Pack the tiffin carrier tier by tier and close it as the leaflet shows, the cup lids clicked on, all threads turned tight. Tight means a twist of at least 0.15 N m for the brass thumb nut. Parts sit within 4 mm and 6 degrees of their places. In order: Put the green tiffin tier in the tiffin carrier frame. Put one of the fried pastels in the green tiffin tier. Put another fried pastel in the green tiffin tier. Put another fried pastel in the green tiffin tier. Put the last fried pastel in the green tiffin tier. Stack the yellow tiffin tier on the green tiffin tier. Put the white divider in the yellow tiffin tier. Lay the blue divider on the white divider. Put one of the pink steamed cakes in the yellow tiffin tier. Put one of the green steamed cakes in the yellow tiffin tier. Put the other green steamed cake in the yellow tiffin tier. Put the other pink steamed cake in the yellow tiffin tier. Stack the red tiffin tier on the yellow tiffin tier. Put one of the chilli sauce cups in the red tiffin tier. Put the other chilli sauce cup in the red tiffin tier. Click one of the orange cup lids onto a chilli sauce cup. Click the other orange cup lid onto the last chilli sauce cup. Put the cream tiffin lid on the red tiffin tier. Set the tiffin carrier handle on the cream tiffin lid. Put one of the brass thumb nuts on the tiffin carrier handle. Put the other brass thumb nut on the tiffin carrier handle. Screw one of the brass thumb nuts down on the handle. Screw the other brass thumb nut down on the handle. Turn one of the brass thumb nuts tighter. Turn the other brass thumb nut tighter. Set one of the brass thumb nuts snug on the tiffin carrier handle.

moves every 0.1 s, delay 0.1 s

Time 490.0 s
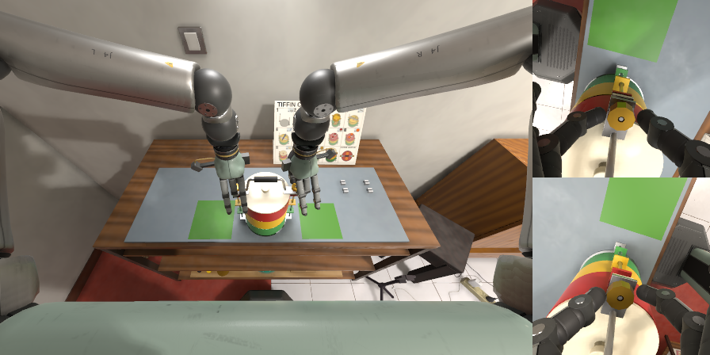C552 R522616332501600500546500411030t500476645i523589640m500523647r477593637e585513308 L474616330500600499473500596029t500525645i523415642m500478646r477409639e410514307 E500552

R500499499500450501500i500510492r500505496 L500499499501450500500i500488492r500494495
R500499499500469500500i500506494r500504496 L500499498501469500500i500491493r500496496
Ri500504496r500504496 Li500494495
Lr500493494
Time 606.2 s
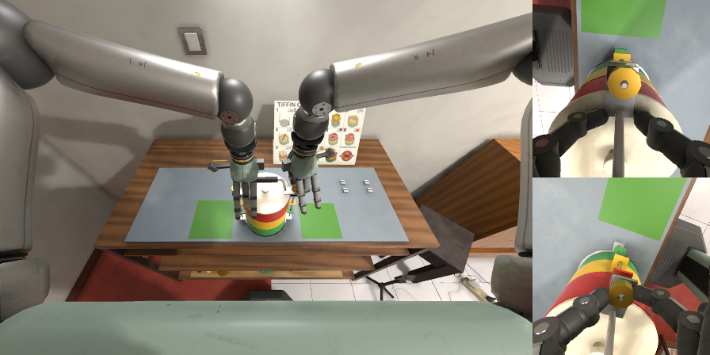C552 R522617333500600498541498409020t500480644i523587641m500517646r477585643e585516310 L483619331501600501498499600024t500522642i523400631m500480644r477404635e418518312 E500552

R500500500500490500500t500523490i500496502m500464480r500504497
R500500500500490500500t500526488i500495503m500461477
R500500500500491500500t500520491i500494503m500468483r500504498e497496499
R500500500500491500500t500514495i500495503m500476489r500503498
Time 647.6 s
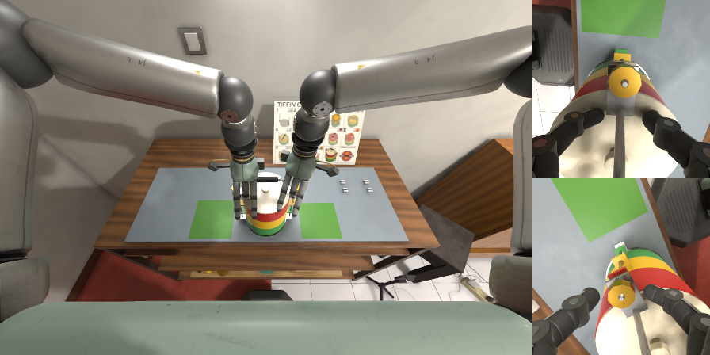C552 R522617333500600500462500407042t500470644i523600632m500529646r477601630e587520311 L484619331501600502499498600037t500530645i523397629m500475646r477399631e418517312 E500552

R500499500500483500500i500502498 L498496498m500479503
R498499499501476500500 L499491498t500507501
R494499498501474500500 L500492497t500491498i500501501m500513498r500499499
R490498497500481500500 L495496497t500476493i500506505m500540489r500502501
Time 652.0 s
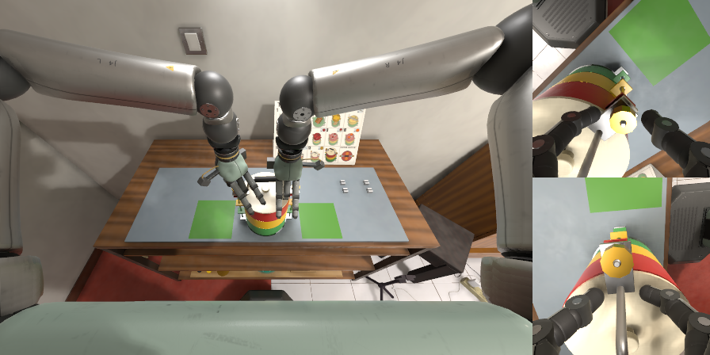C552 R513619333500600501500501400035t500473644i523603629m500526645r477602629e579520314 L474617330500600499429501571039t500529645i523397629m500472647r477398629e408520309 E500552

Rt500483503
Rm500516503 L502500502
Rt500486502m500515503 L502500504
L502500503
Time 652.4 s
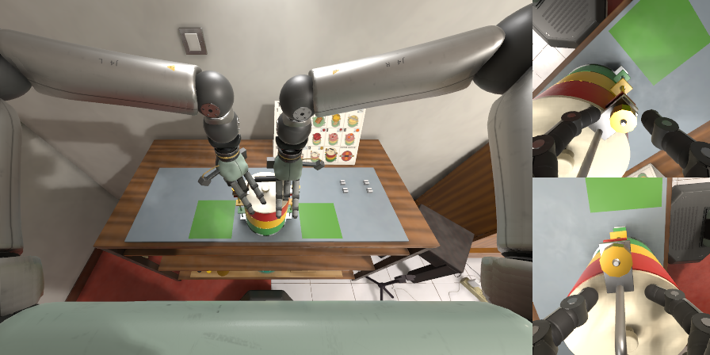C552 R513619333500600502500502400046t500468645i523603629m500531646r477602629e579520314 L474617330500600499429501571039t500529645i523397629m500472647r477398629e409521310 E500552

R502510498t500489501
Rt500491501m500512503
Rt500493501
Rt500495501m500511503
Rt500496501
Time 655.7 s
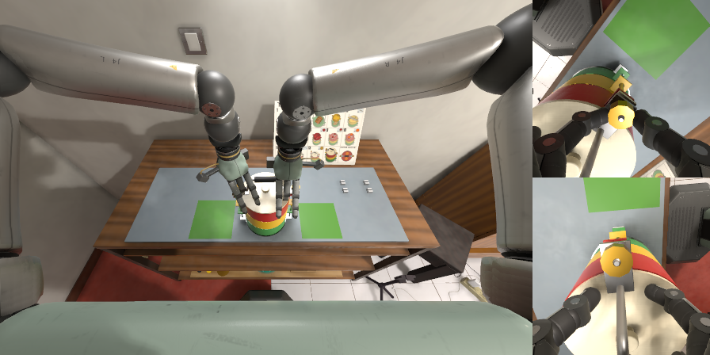C552 R512619333500600500501500400043t500470645i523603629m500531647r477602629e579520313 L474617331500600498442501581019t500519644i523414641m500483646r477415641e409519309 E500552

Rm500493500 L501499500500509500500
L500499500500508500500i500504502r500504502
Rt500501500m500493500 L500499500500506500500
L500499500501505500500
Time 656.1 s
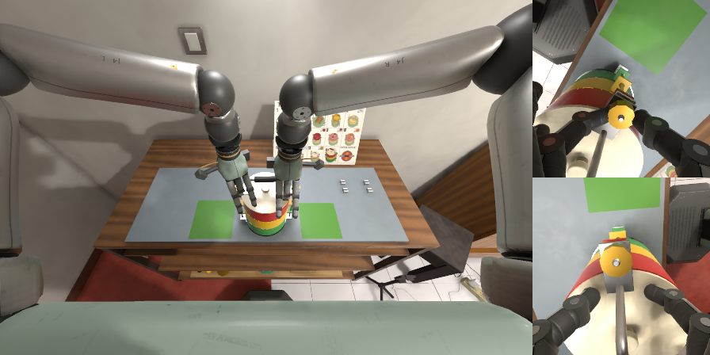C552 R513619333500600500501500400043t500470645i523603629m500530647r477602629e579520314 L474617331500600498451502587019t500519644i523420644m500482646r477421645e410519309 E500552

Rm500492500 L501499500501504500500
L501499500500504500500i500502501r500501500
L500499500500504500500
Rt500501501 L500499500500503501500
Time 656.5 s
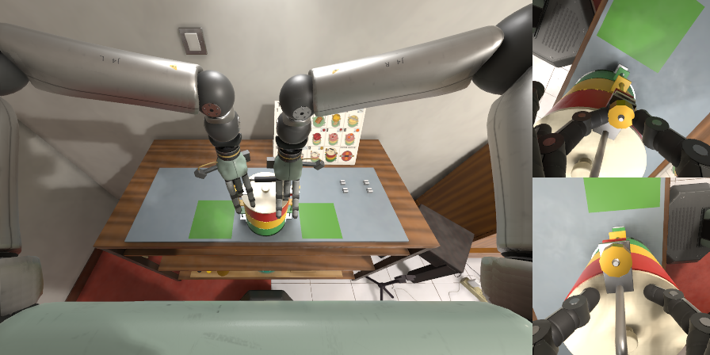C552 R513619333500600500501500400042t500470645i523603629m500530646r477602629e579520314 L474617331500600499456501590019t500519644i523421645m500482646r477422645e410519309 E500552

L501500500500499500500
hold
Rt500500501
hold
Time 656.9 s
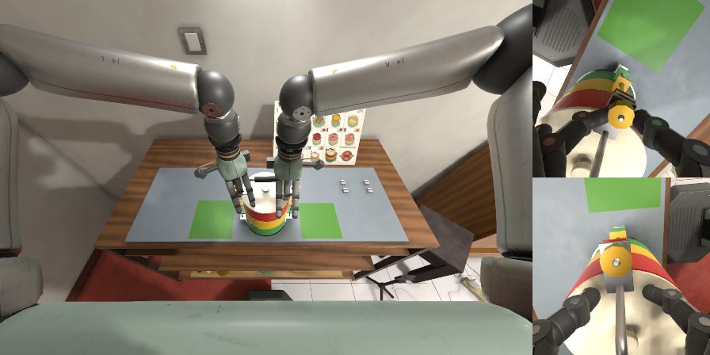C552 R513619333500600501501501400041t500470645i523603629m500528646r477602629e579520314 L474617331500600499455501589019t500519644i523422645m500482646r477423645e410519309 E500552

hold
L501500500500504500500
L500500500500506500500
Rm500495501 L500499500500505500500
hold
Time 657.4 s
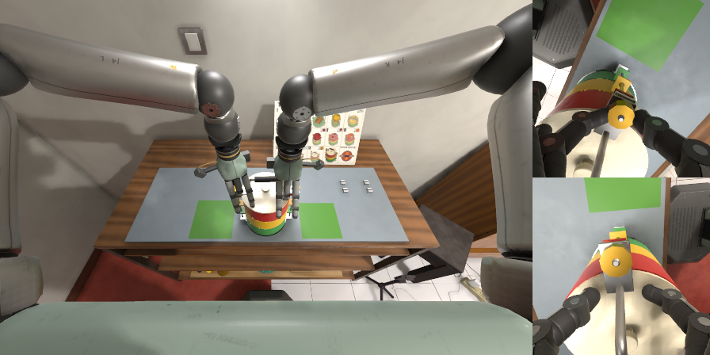C552 R513619333500600501501501400040t500470645i523603629m500528646r477602629e579520314 L474617331500600498459502591019t500519644i523422645m500482646r477423645e409519309 E500552

Rt500499501 L501500500
Rt500499500m500496500
hold
hold
Rm500497501
hold
Rt500499501
Rm500498501
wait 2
L501500500500504500500
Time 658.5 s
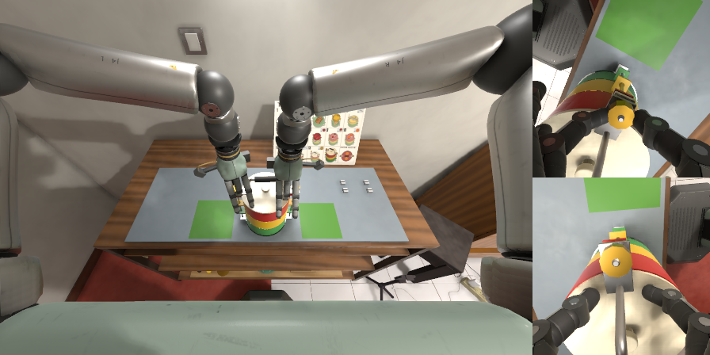C552 R513619333500600501501501400041t500470645i523603629m500528646r477602629e579520314 L474617331500600498460502592019t500519644i523422645m500482646r477423645e410519309 E500552

Rm500499501 L501500500500506500500
L501500500500505500500
hold
hold
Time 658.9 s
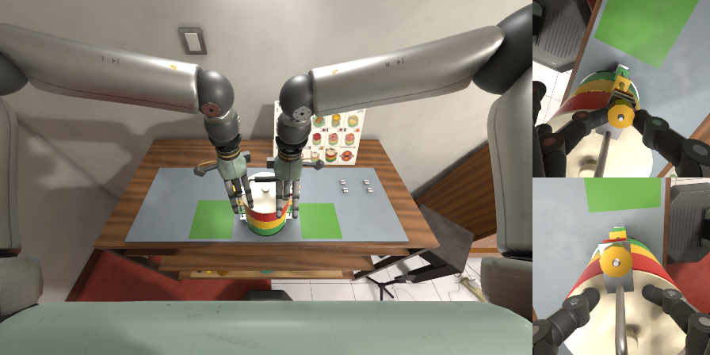C552 R513619333500600501501501400041t500470645i523603629m500528646r477602629e579520314 L475617331501600498465502593019t500519644i523422645m500482646r477423645e410519309 E500552

Rm500499502
Rt500498502
hold
Rm500500502 L499500500500501501500
Rt500497501 L499500500500504501500
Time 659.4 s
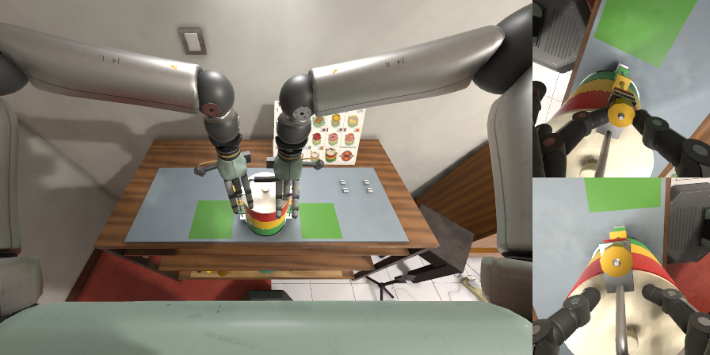C552 R512619333500600501501501400040t500470645i523603629m500528647r477602629e579520314 L475617331500600498466502594019t500519644i523422645m500483646r477423645e410519309 E500552

Rm500500501 L499500500500507500500
L499500500500509500500
Rm500501501 L498500500500509500500
L498500500500509500500
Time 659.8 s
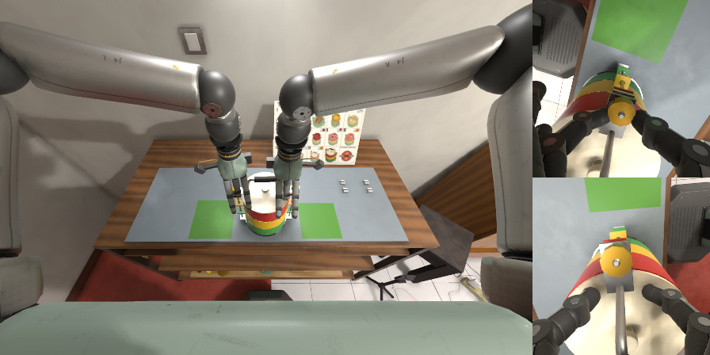C552 R512619333500600501501501400041t500470645i523603629m500528647r477602629e578520314 L475617331500600498476502597017t500518643i523422645m500483646r477423645e410518309 E500552

R502510499 L497500500500509500500
Rt500496500 L497500500500509501500
Rm500501501 L497500500501509501500
L497500500501509500500
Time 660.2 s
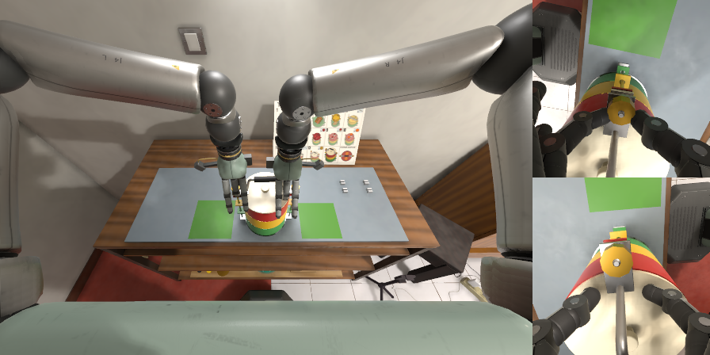C552 R512619333499600501501501400041t500470645i523603629m500528646r477602629e578520314 L475617331500600498489502599017t500518643i523422645m500483646r477423645e410518309 E500552

Rt500496501m500502502 L496500500500509500500
L496500500500507500500
R502510499 L496500500500505501500
L495500500500504501500
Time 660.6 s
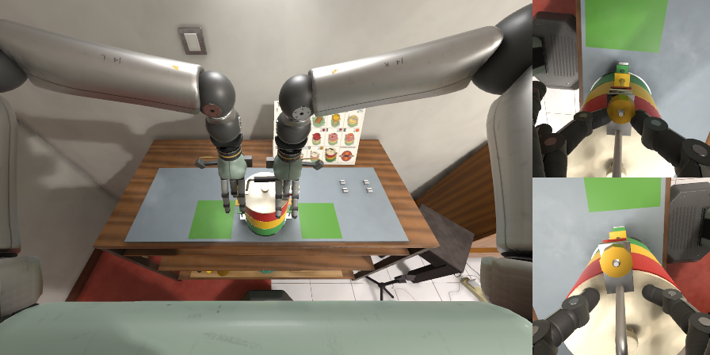C552 R512619333499600501501501400041t500470644i523603629m500528646r477602629e578520314 L475617331501600498500502600016t500518643i523422645m500484646r477423645e410518309 E500552

Rm500503502 L495500501500504501500
L494500501500503501500
Rt500496502 L492499501500503501500t500479490m500535479e499496498
L492499501501505501500e499495497
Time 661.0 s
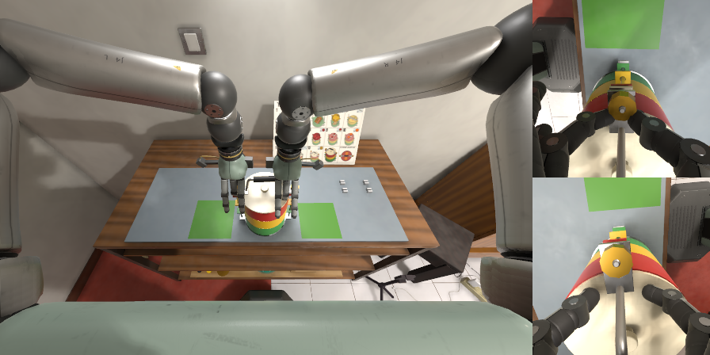C552 R512619333499600501501501400041t500470644i523603629m500528646r477602629e578520314 L476618331501600498506502600011t500515642i523422645m500487645r477423645e411517309 E500552

L492500501501507501500e499497498
Rm500503502 L493500501500508501500
Rm500504502 L493500501500509500500
L493500501500509500500
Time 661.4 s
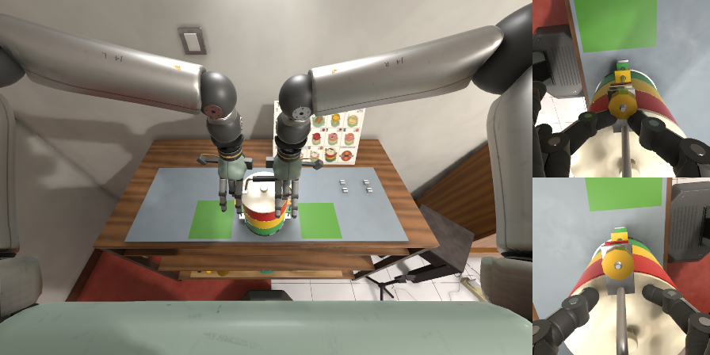C552 R512619333499600501501501400042t500469645i523603629m500528646r477602629e578520314 L476617331500600498518502598008t500515642i523422645m500489645r477423645e411516309 E500552

L493500502500508501500
L493499502500508501500t500479490m500531481
L493499502500509501500t500480490m500525484
Rm500504502 L494499500500509501500m500522486
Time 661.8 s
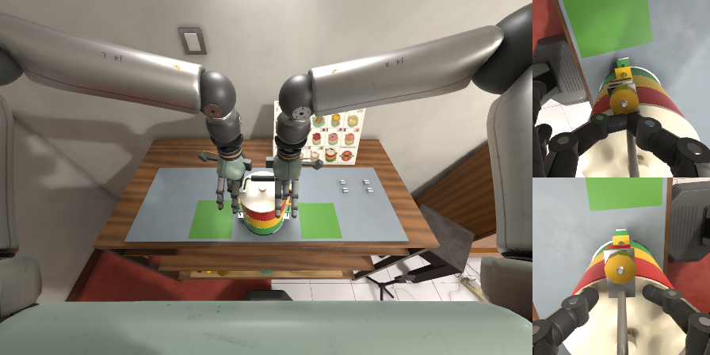C552 R512619333499600501501501400042t500469645i523603629m500528646r477602629e578520314 L475617331501600498531502595000t500511641i523422645m500501639r477423645e411516308 E500552

Rm500505502 L495499500500508501500t500507504i500475484m500488508r500475484
L496500500500508500500m500492507
Rt500498500 L496501500500509500500m500494506
L495502500500509500500m500496505
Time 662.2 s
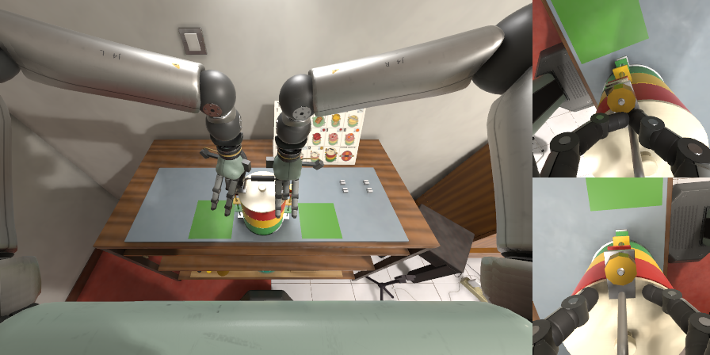C552 R512619333499600501501501400042t500468645i523603629m500528646r477602629e578520314 L475617331501600498543501590000t500516645i523402633m500500642r477402633e411515308 E500552

Rt500499500 L495502500500509501500t500490496i500500499m500504498r500499500
L496503501500507501500t500479490i500504503m500518488r500505505
Rm500506503 Lt500471485i500506505m500528478
Rt500500501m500507503 L496502502i500506505m500527480r500508506
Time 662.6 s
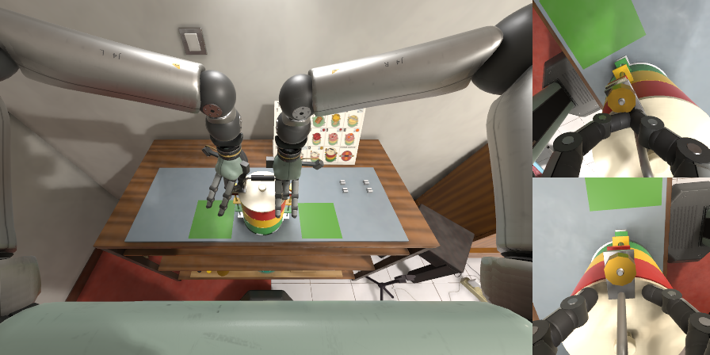C552 R512619333499600501501501400043t500468645i523603629m500528646r477602629e578520314 L475617331500600498554501584000t500514644i523401632m500503641r477400632e412514308 E500552

L500500500500500500500i500506505r500507505
Rt500501501 Lt500476486i500507505m500526480r500507505
Li500507504r500507504
Rm500507503 Lt500477486i500507504m500525480r500507504
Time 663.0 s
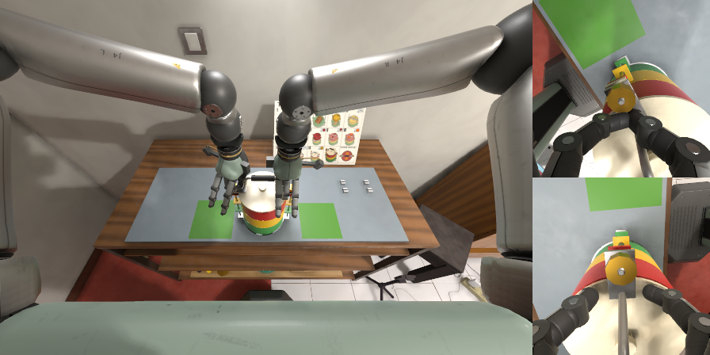C552 R512619333499600501501501400042t500469645i523603629m500529646r477602629e579520314 L476617331500600498554501584000t500513644i523408638m500502641r477409638e412514308 E500552

Lt500478486i500507504m500524480r500507504
Lt500479486i500507504r500507504
Rm500507502 L499498500t500485490i500502501m500517487r500502501
L499495500t500501498i500491494m500495500r500491494
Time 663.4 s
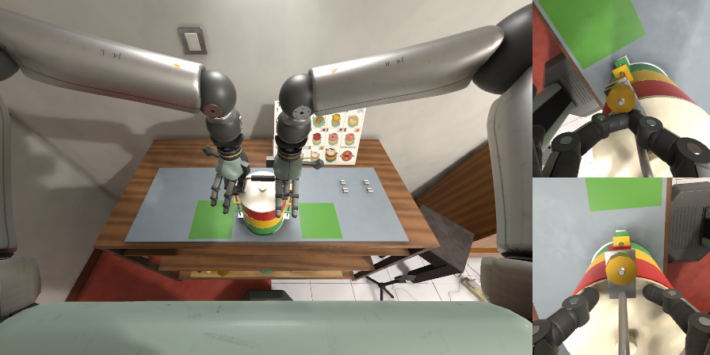C552 R512619333499600501501501400042t500469645i523603629m500529647r477602629e579520313 L476617331500600498554501584000t500513643i523417642m500502640r477417643e412514308 E500552

L500493500t500516502i500487491m500472506r500482488
L500492500t500520503i500487491m500467507r500482487
Rt500501500 L499492501500498500500t500517503i500491493r500489492
L497494501500496500500t500509501i500494496m500487502r500495495
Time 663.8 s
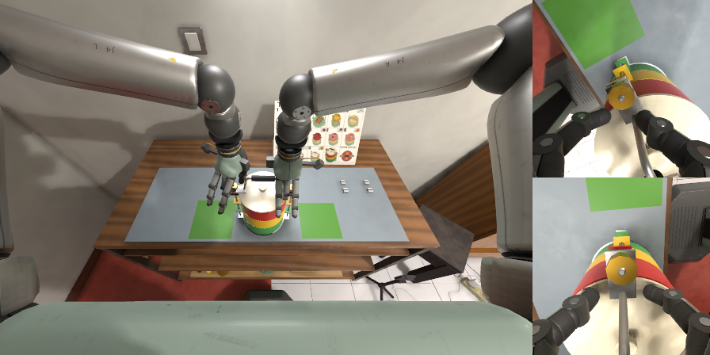C552 R512619333500600501501501400042t500469645i523603629m500529647r477602629e579520313 L475614331500600498554501584031t500526644i523404634m500477646r477401632e412513307 E500552

L495497502501494500500t500503500i500496497m500497500
L494499503501493500500t500499500i500497498m500501500
L494500503501492500500i500498498m500502500r500496497
L495500502501493500500r500496496
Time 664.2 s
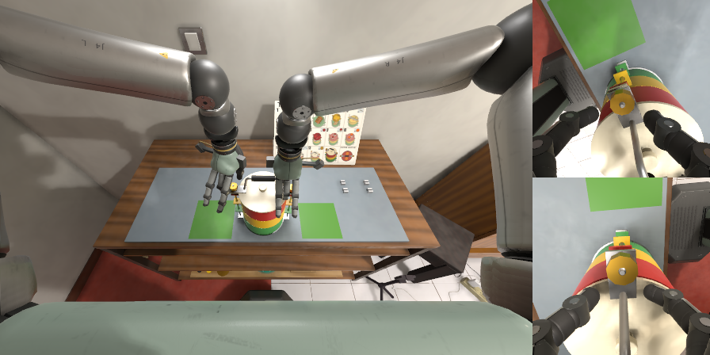C552 R512619333500600501500501400042t500470645i523603629m500529646r477602629e579520313 L473613332500600499545500589042t500531645i523399630m500471647r477401632e409513306 E500552

L497500501500495501500i500499499
L499500500500498501500t500499500m500501500r500499499
Rt500499500 Lt500499500m500501500
Rt500499500 Lm500501500
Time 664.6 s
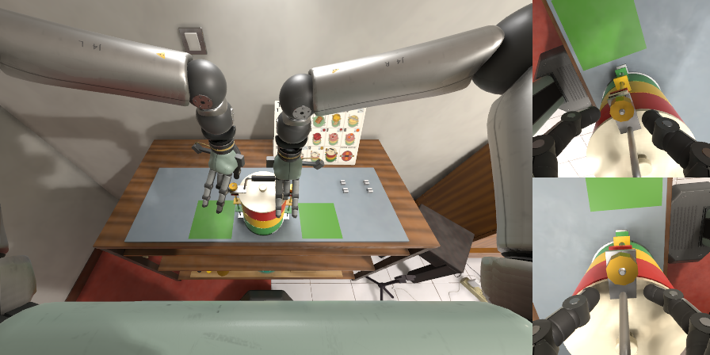C552 R512619333500600501500501400042t500470645i523603629m500529646r477602629e579520313 L471613332500600500540500592040t500530645i523398629m500472647r477397629e408513306 E500552

Rt500499500
Rt500500501 L501501500m500501500
L501504500t500493498i500502502m500512497r500502502
L501506500t500498500i500500501m500502500r500501500
L501507499t500495499m500507498r500501501
Rm500506503 L501507499t500500501m500497501r500499499
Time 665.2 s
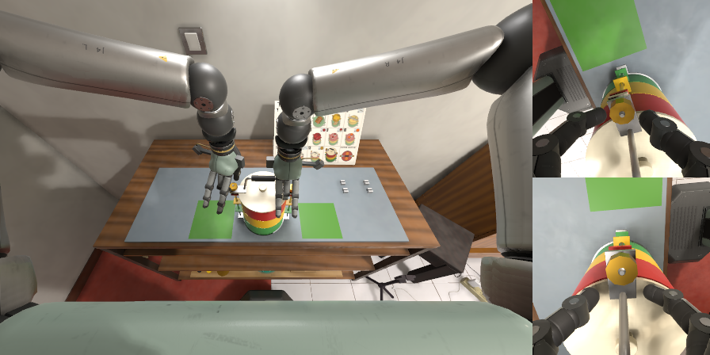C552 R512619333500600501500501400043t500469645i523603629m500529646r477602629e579520313 L471615333500600500540500592029t500526644i523398630m500479645r477398630e409514306 E500552

L501507499m500497501
L501504500i500498498
hold
L501500500
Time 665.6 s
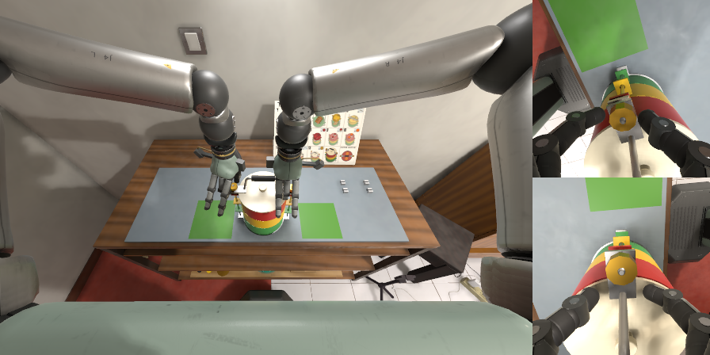C552 R512619333500600501500501400042t500469645i523603629m500529647r477602629e579520313 L471617332500600500540500592032t500526645i523399631m500476647r477398629e409516307 E500552

hold
Lt500499500i500498498m500501500
Lt500496500m500504500
L501499499t500495500m500505500
Rt500501500 Lt500495500m500505500
Lt500498500m500505500
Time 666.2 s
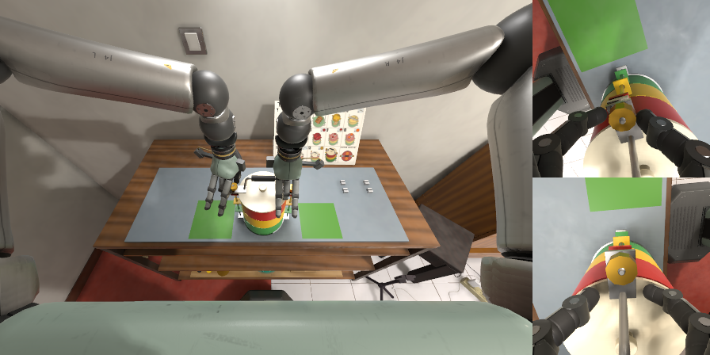C552 R512619333500600501500501400042t500469645i523603629m500529647r477602629e579520313 L471617332500600500540500592026t500523645i523400631m500479647r477397629e409516307 E500552

L501500499t500501500m500505500
Lt500493498i500498499m500510497r500501501
Lt500482493i500501501m500525488r500506505
Lt500472487i500505504m500537478
Lt500471486i500506505m500538477r500506505
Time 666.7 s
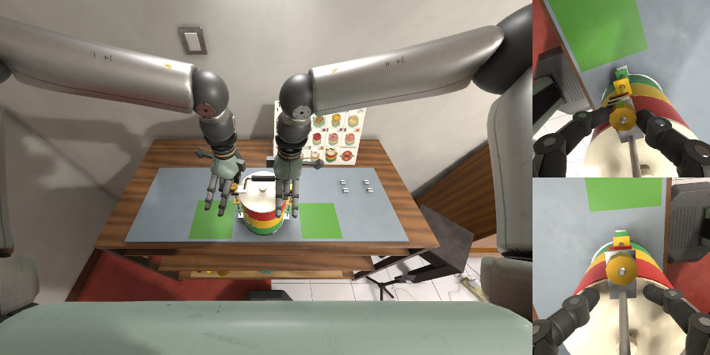C552 R512619333500600501500501400042t500469645i523603629m500529647r477602629e579520313 L472617332500600500540500592022t500522645i523399631m500483646r477399630e409516307 E500552

Li500506505r500506505
Li500506505r500506505
Li500507505r500507505
Lr500506504
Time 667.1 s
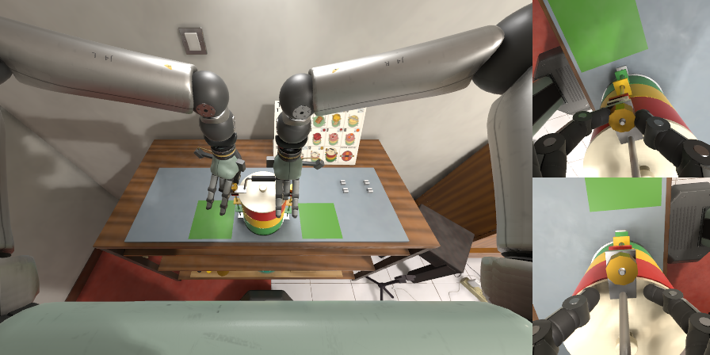C552 R512619333500600501500501400042t500470645i523603629m500529647r477602629e579520313 L471618332500600500540500592020t500521644i523406636m500483646r477406636e409516307 E500552

hold
Rm500506502 Li500503502r500504502
L502499499500502499500
Rt500499500 L502499499500505499500r500504502
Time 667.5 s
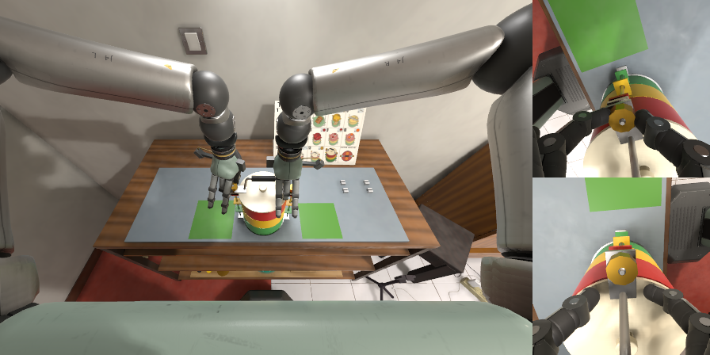C552 R512619333500600501500501400042t500470645i523603629m500529647r477602629e579520313 L471618332500600500540500592020t500521644i523412640m500483646r477413641e409516307 E500552

Rt500499500 L501499499500505500500r500505502
hold
L502499499r500505502
Lr500504502
Rt500500501
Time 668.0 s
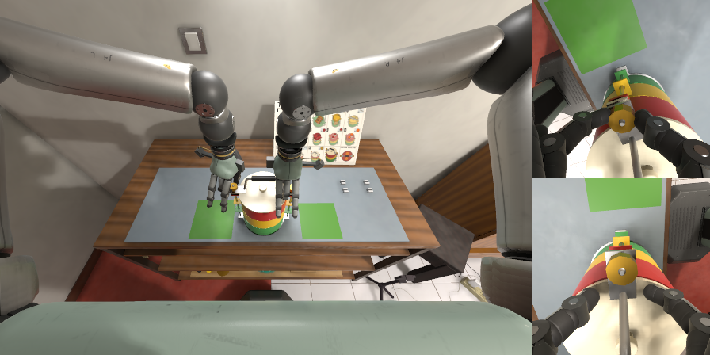C552 R512619333500600500500500400043t500469644i523603629m500529646r477602629e579520313 L471618332500600500544500590019t500520644i523413641m500483646r477420644e409516307 E500552

hold
Rm500505503
hold
L502499499500502500500
L502499499500504500500
hold
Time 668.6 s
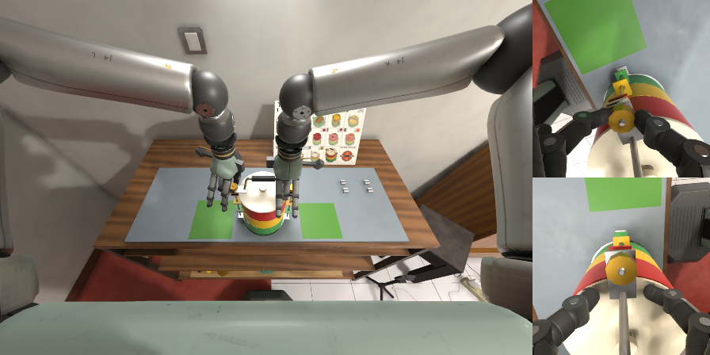C552 R512619333500600501500501400042t500469645i523603629m500529647r477602629e579520313 L471618332500600500546501589019t500520644i523413641m500483646r477422645e409516307 E500552

hold
hold
L502499499501503500500
L502499499501504500500
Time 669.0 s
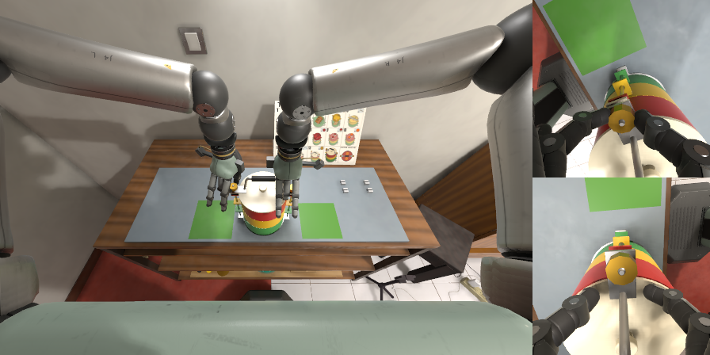C552 R512619333500600500500500400042t500469645i523603629m500529647r477602629e579520313 L471618332500600500548500588019t500520644i523413641m500483646r477422645e409515307 E500552

L502499499500503500500
hold
hold
Rm500505502 L502499498500502499500
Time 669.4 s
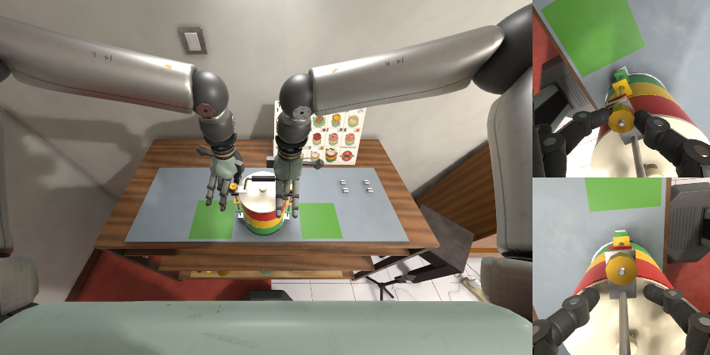C552 R512619333500600500500500400042t500469645i523603629m500529647r477602629e579520313 L471618332500600500551500586019t500520644i523413641m500483646r477422645e409515307 E500552

L502499498500504499500
hold
L502499499
hold
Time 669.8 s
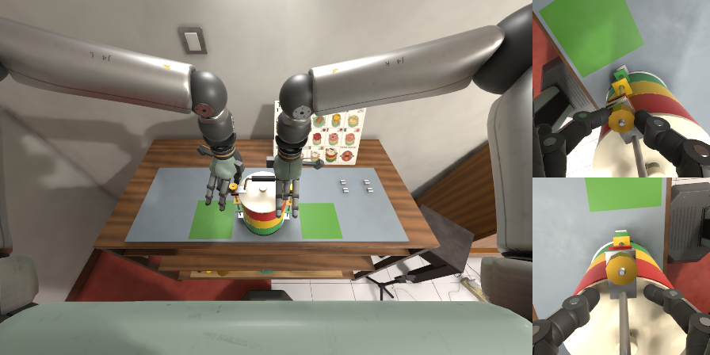C552 R512619333500600501501501400042t500470645i523603629m500529647r477602629e579520313 L471618332500600500553500585019t500520644i523413641m500483646r477422645e409515307 E500552

hold
Lt500486495m500521491
Rt500499501 Lt500499500m500501500
Lt500501500m500499500
hold
Lt500500499
Lt500501500m500500499
Rm500504502 Lt500502500m500499500
hold
Lm500499500
Lt500500499
L501500499500497501500t500499500i500499499r500498499e503497500
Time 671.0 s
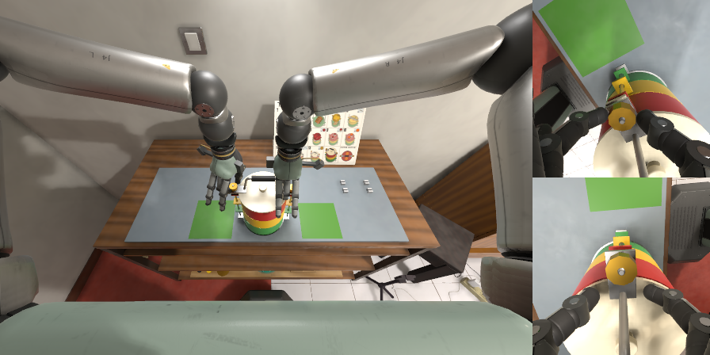C552 R512619333500600501500501400042t500469645i523603629m500529647r477602629e579520313 L472617332500600500554500584027t500524645i523413641m500480646r477422645e408515307 E500552

L502500499500490500500i500492494m500498500r500487493
Rt500499500 L502499499500489500500t500500501i500491494r500486492
Li500489492r500486492
Lr500489492
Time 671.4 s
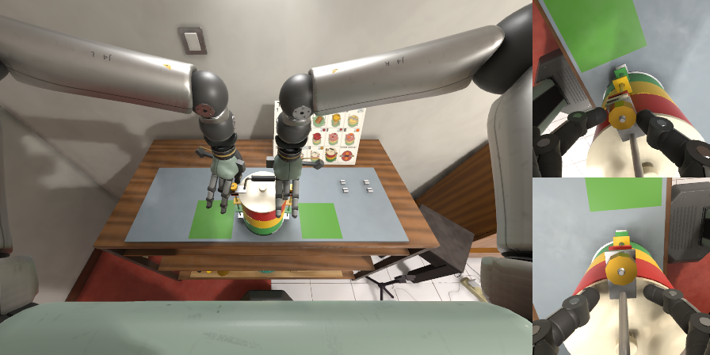C552 R512619333500600501500501400042t500469645i523603629m500529646r477602629e579520313 L472617332500600500544500590028t500524645i523406636m500478646r477411639e409515307 E500552

Lr500493495
hold
hold
Lt500496500i500497497m500503500r500495496
Lt500495500m500504500r500495496
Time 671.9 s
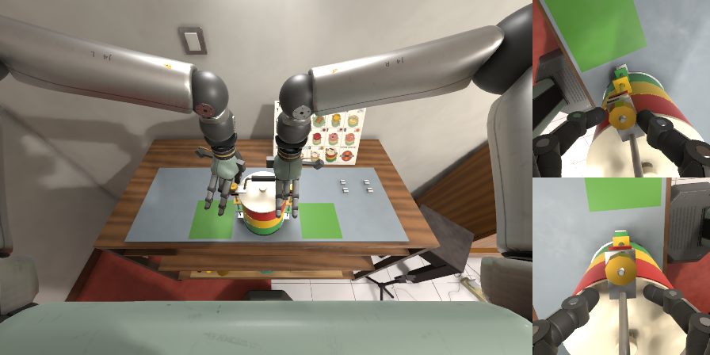C552 R512619333500600501500501400043t500469645i523603629m500529646r477602629e579520313 L472617332500600500544500590029t500524645i523401632m500478646r477402633e409515307 E500552

Lt500494500i500497497
Lt500500499m500504500
Lt500494498i500497497m500507498
Rt500500501 Lt500483493i500499499m500523490r500503503
Lt500473488i500502502m500535481r500506505
L500500500t500471486i500505504m500538478r500508506
